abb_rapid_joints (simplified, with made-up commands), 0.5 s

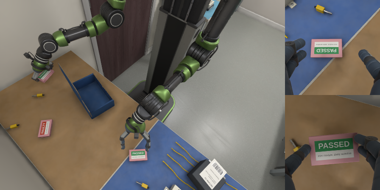R joints 20 11 76 10 -44 128, 592 -444 894, 9 -41 -91, -95 -31 5, 81, tips 0 -48 145, 12 46 147, -12 53 146. L joints -5 -5 90 12 -36 110, 571 231 894, 46 42 -78, 61 -79 -7, 96, tips 0 57 146, 12 -56 147, -12 -56 147. Torso joints 776. Base. Camera 713 294 1620, -46 -25 -85, -61 79 10
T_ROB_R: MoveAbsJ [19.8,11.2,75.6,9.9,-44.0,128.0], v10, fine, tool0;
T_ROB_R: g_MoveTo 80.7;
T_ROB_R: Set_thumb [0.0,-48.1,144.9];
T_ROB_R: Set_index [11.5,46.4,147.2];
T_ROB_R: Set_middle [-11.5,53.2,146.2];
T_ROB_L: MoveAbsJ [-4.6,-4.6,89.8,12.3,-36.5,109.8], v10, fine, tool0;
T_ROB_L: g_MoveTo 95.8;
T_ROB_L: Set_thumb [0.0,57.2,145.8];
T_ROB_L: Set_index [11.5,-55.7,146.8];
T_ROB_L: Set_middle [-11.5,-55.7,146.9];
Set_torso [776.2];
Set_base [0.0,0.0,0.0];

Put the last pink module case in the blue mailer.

T_ROB_R: MoveAbsJ [19.8,11.2,75.7,9.9,-44.1,128.0], v10, fine, tool0;
T_ROB_R: g_MoveTo 66.2;
T_ROB_R: Set_thumb [0.0,-13.0,138.1];
T_ROB_R: Set_index [11.5,19.1,143.1];
T_ROB_R: Set_middle [-11.5,18.7,142.3];
T_ROB_L: MoveAbsJ [-1.3,-1.9,83.7,16.4,-35.8,109.1], v80, fine, tool0;
T_ROB_L: g_MoveTo 102.9;
T_ROB_L: Set_thumb [0.0,60.7,145.6];
T_ROB_L: Set_index [11.5,-59.4,146.5];
T_ROB_L: Set_middle [-11.5,-59.3,146.7];
Set_base [0.0,-0.1,0.0];
